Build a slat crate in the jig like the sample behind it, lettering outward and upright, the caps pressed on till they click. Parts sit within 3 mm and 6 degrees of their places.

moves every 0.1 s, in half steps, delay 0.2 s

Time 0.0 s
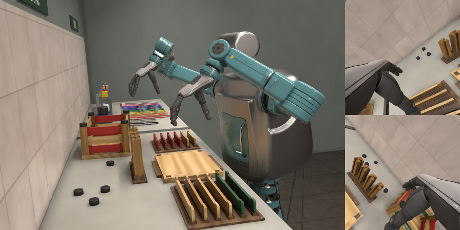C511 R471545630500600500406500466096t515488623i521606624m504606625e496526706 L515553514500600500594500535096t515512623i521394624m504394625e588539481

hold
R502492501e493508496 L502492501
R502478501e487508487 L502478501e486502503
R503460499e485502478 L502460501499500502500e477500506
R503450499499500502500e486496474 L502452501e475494510
R500452500e489492473 L500450500e476484511
R497462501e492492476 L498460499e481486511
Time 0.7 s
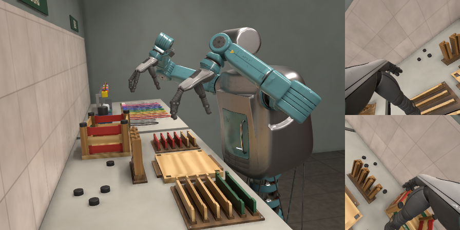C511 R472536630499600499406499465096t515488623i521606624m504606625e494527702 L515544514499600500594501535096t515512623i521394624m504394625e584538483

R497474501501500498500e494496480 L498474499e489490509
R498488499e493506481 L498490499501500498500e489500509
R499500497e494510487 Le492506504
hold
L498498499
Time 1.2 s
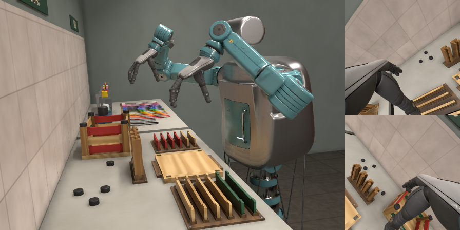C511 R472532630500600499406500466096t515488623i521606624m504606625e492527697 L515540514500600500594500535096t515512623i521394624m504394625e581537485

hold
hold
B497502497
B488508487
R502498501 B475516474
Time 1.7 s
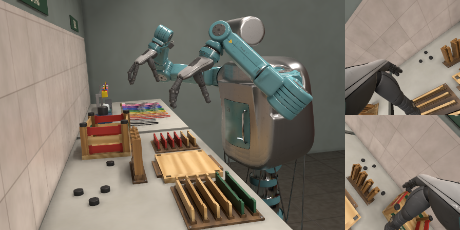C511 R472532630500600499406500466096t515488623i521606624m504606625e492527697 L515540514500600500594500534096t515512623i521394624m504394625e581537485

B463523462
B457527456
B457528456
B464524462
B475516472
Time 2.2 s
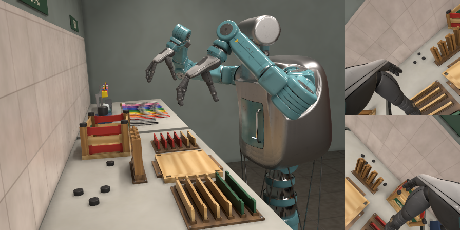C511 R497532642500600499402499479096t515488623i521606624m504606625e526527706 L523539521500600500598500521096t515512623i521394624m504394625e584537483

L494502501 B488507487
hold
hold
hold
hold
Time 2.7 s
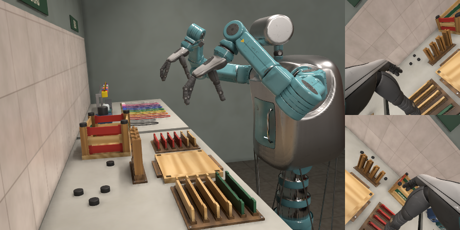C511 R505532646500600499401500484096t515488623i521606624m504606625e539527708 L526540524500600500599500516096t515512623i521394624m504394625e585537482

hold
hold
L477504513t500499500i500501500m500502500e488488507
L451510530t500493501i500507501m500507500e473478516
L423524547t500489501i500512501m500512500e451484530
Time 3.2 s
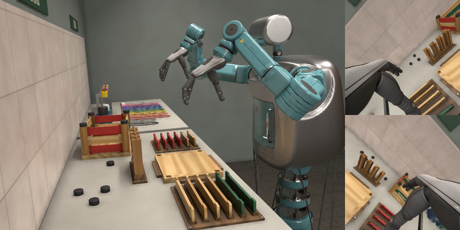C511 R506532645500600500401500484096t515488623i521606624m504606625e539527708 L524540524500600500599500516096t515512623i521395624m504394625e584536483

L407540558t500485501i500514501m500512500e435500544
L397548561t500487500i500512500m500512500e428512555
L396552563t500488500i500511500m500512500e431516560
L398554564t500487500i500511500m500512500
L399554563t500494500i500510500m500512500
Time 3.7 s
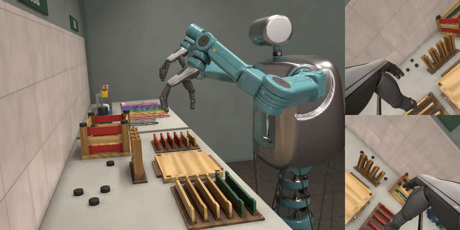C511 R506532645500600500401500484096t515488623i521606624m504606625e539527708 L501550539501600500599499516066t515493624i521413625m504412625e568536495

L397556561t500496500i500505500m500505500
L399556563t500497500i500504500m500504500
L405554560i500502500m500502500
L414550554t499500500m500501500
L436542539t500496500i500504500m500502500
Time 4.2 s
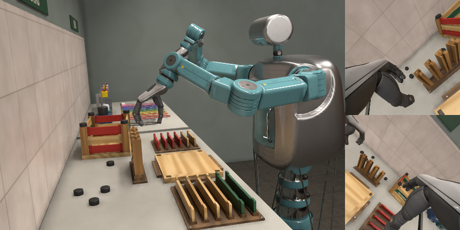C511 R506532646500600500401500484096t515488623i521606624m504606625e539527708 L475564555501600500599499516047t515485624i521423626m504423625e553539516

L460530524t500498500i500500499m500501500
L479522510t500496500i500502500m500502500
L492516504t499500500i500498500m500499500
L499510502t500501500m500499500
Lt500501500m500499500
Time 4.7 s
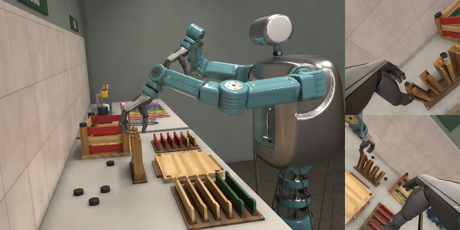C511 R506532645500600500401500484096t515488623i521606624m504606625e539527708 L465572562500600500599500516042t515482624i521425625m504424625e549541527

hold
hold
L500518500
L499538502t500497500i500503500m500503500
L499550502t500495500i500505500m500505500
R497502498t500502501i500498501m500497500 L501548503t500495500i500505500m500505500
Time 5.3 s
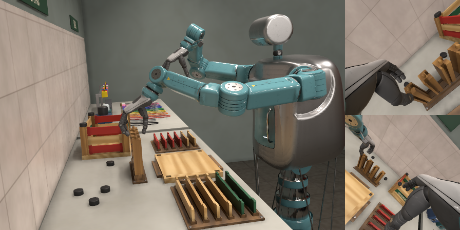C511 R506532646500600499401500484096t515488623i521606624m504606625e539527708 L465576562500600500599500516043t515482624i521424625m504424625e549543527

R482506483t500508501i500492501m500492500e498492496 L502536501t500495500i500505500m500505500
R464516467t500511501i500489501m500488500e496478488 L500522500t500496500i500505500m500505500
R442534450t500512500i500487500m500488500e493474481 Lt500496500i500505500m500505500
R426552437t500512500i500489500m500488500e483488465 Lt500499500i500505500m500505500
R418564432t500512500i500489500m500488500e472510448 L500502500t500498500i500501500m500501500
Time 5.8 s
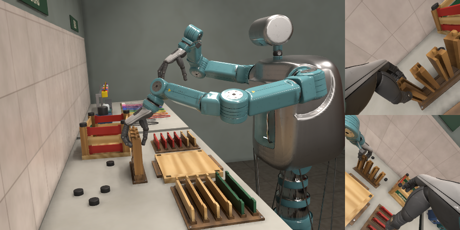C511 R500534641500600500401500484084t515497624i521596626m504597625e538523705 L465584562500600500599500516030t515477625i521431625m504431625e550548526

R418568429t500514500i500488500m500488500 L500502500t500493498i500503499m500501499
R420570428t500507500i500494500m500492500 L500498500t501488497i500505498
R420570428t500505500i500498500m500499500 L500488500t501488497i500506498m500503499
R419570430t500499500i500498500m500498500 L500468500i500507498m500504499
R421570431t500503500i500496500m500496500 L508454498
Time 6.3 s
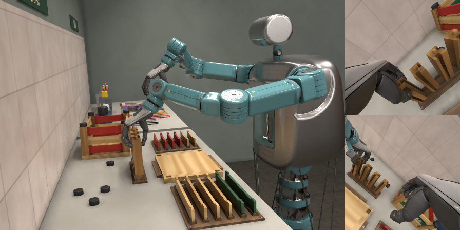C511 R479551623501600500401501484052t515513624i521580625m504580625e530528688 L465584562500600500599500516028t515475624i521432625m504432625e550547526

R428568435t500501500i500499500m500499500 L537458491
R437562444t500506500i500496500m500498500 L569472483
R454548457t500499500i500499500 L589488477
R470534473t500503500i500497500m500498500 L593498480e537514429
R486524488t500501500i500499500 L583506483e535510439
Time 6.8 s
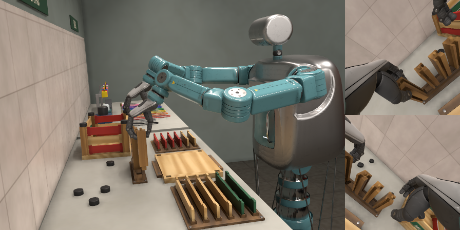C511 R461568607501600500401501484046t515517624i521577626m504578625e527535668 L474575560499600500599501516027t515475624i521433625m504432625e554547516

R496518495500498500500t500501500i500500499m500499500 L568510485
Ri500501500 L548510489499500497500
L529510493
R500500500 L511512498
L503514499
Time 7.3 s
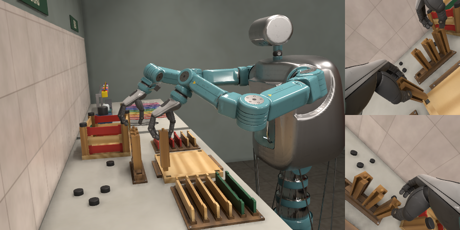C511 R458572604500600500401500483044t515517624i521576625m504577625e527536665 L492576555500600500599500516027t515475624i521433625m504432625e561550505

L500510500
hold
hold
hold
L502504501497500501500
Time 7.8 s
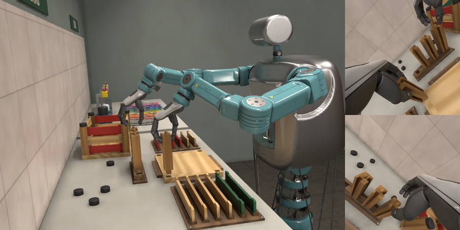C511 R458572604500600500401500483044t515517624i521577626m504577625e527537666 L493579555500600500599500516027t515475624i521433625m504432625e562551504

L501510503494500501500
L501514503496500502500
L502516501
L501522498
R500500500 L500524500
L500522500
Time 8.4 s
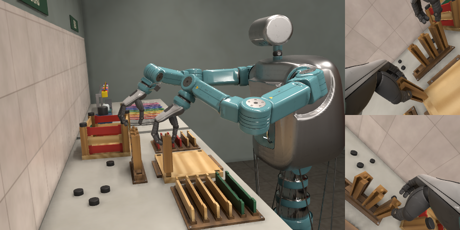C511 R458572604500600500401500483044t515517624i521577626m504577625e527537666 L493582555499600497599501516027t515475624i521433625m504432625e562553504

L500516500
L498508499
hold
hold
R500518500 Lt501492499i499505499
